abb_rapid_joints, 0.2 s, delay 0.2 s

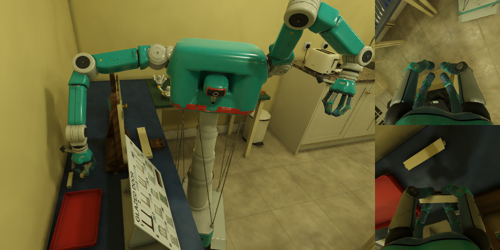R joints 40 81 -83 85 90 -45 -115, 347 -556 818, 0 0 -100, -62 78 -1, 21, tips 0 -17 122, 19 0 122, 0 18 123, -19 0 122. L joints 141 16 117 135 -112 -72 -76, 274 443 1199, 30 -15 -94, -81 -56 -16, 19, tips 0 16 123, 17 0 123, 0 -16 123, -17 0 123. Torso joints 552. Base. Camera 1054 -91 1585, -84 -2 -55, -7 99 7
T_ROB_R: MoveAbsJ [40.2,81.1,-83.1,85.4,89.6,-44.5,-114.7], vmax, fine, tool0;
T_ROB_R: g_MoveTo 21.3;
T_ROB_R: Set_thumb [0.0,-17.0,122.0];
T_ROB_R: Set_index [18.5,0.0,122.1];
T_ROB_R: Set_middle [0.0,17.7,122.5];
T_ROB_R: Set_ring [-18.6,0.0,121.9];
T_ROB_L: MoveAbsJ [141.1,16.0,117.3,134.5,-112.0,-72.3,-75.8], vmax, fine, tool0;
T_ROB_L: g_MoveTo 19.4;
T_ROB_L: Set_thumb [0.0,16.4,122.9];
T_ROB_L: Set_index [16.8,0.0,123.1];
T_ROB_L: Set_middle [0.0,-16.4,122.9];
T_ROB_L: Set_ring [-16.9,0.0,123.0];
Set_torso [552.4];
Set_base [0.0,0.0,0.0];

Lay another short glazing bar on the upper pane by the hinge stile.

T_ROB_R: MoveAbsJ [40.1,84.0,-82.5,89.4,87.9,-42.9,-110.3], vmax, fine, tool0;
T_ROB_R: g_MoveTo 6.9;
T_ROB_R: Set_thumb [0.0,-2.5,114.2];
T_ROB_R: Set_index [-2.7,0.0,109.6];
T_ROB_R: Set_middle [0.0,-5.5,108.9];
T_ROB_R: Set_ring [2.9,0.0,110.2];
T_ROB_L: MoveAbsJ [141.1,16.1,117.3,134.5,-112.0,-72.3,-75.8], vmax, fine, tool0;
T_ROB_L: g_MoveTo 19.3;
T_ROB_L: Set_thumb [0.0,16.1,122.8];
T_ROB_L: Set_index [17.6,0.0,123.1];
T_ROB_L: Set_middle [0.0,-17.1,123.4];
T_ROB_L: Set_ring [-17.0,0.0,123.0];
Set_base [0.2,0.0,0.0];
